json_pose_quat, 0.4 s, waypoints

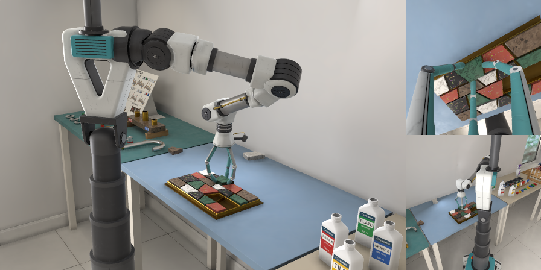R 293 -358 37, 0 0 -100, -99 17 -1, 51, tips 0 -31 199, 27 15 199, -28 16 199. Base. Camera -1282 -682 752, 92 24 -31, 25 -97 0
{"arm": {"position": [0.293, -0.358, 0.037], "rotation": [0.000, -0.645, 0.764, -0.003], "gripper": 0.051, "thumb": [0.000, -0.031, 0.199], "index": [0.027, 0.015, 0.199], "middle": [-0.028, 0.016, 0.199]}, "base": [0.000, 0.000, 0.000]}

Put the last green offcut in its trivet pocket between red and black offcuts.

{"arm": {"position": [0.293, -0.358, 0.036], "gripper": 0.054, "thumb": [0.000, -0.033, 0.199], "index": [0.029, 0.017, 0.199], "middle": [-0.030, 0.018, 0.199]}}
